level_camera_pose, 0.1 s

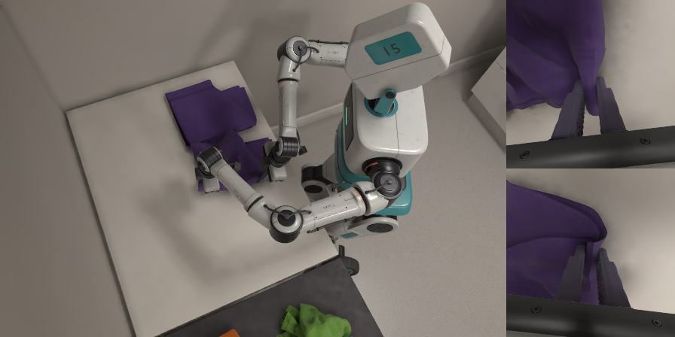R 111 1416 700, -24 97 7, 20 12 -97, 17. L -75 1418 660, -6 99 12, 20 13 -97, 17. Base. Camera 2243, 5 89 46, 100 -6 0
R528854425476597507520512403017 L481854415494599512520513403017 B500500500

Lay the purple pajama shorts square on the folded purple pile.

R528854425476597508520513403012 L481854415494599511520512403012
